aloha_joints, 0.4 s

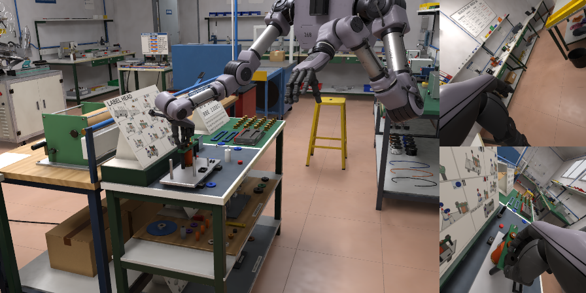R joints 43 1 32 -17 -110 153, 500 -354 939, -3 -2 -100, -90 -43 3, 23, tips 13 27 124, 22 66 125, 5 66 125, -12 43 57, -28 40 52. L joints 14 27 138 -160 104 -171, 439 231 1196, 14 16 -98, -99 11 -12, 96, tips 15 12 123, 26 -105 124, 5 -106 125, -16 -106 122, -40 -102 103. Torso joints 627. Base. Camera 1345 1000 1424, -58 -76 -30, -79 62 -2
[0.241, 0.465, 2.404, -2.798, 1.817, -2.993, 1.00, 0.015, 0.012, 0.123, 0.026, -0.105, 0.124, 0.005, -0.106, 0.125, -0.016, -0.106, 0.122, -0.040, -0.102, 0.103, 0.755, 0.014, 0.559, -0.296, -1.925, 2.668, 0.24, 0.013, 0.027, 0.124, 0.022, 0.066, 0.125, 0.005, 0.066, 0.125, -0.012, 0.043, 0.057, -0.028, 0.040, 0.052, 0.627, 0.000, 0.000, 0.000]

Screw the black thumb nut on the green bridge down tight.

[0.242, 0.465, 2.404, -2.798, 1.819, -2.993, 1.00, 0.015, 0.012, 0.123, 0.026, -0.105, 0.124, 0.005, -0.106, 0.125, -0.016, -0.106, 0.122, -0.040, -0.102, 0.103, 0.809, 0.031, 0.468, -0.217, -1.921, 2.776, 0.30, 0.014, 0.024, 0.124, 0.022, 0.069, 0.125, 0.005, 0.069, 0.125, -0.012, 0.042, 0.056, -0.027, 0.040, 0.051, 0.627, 0.000, 0.000, 0.000]
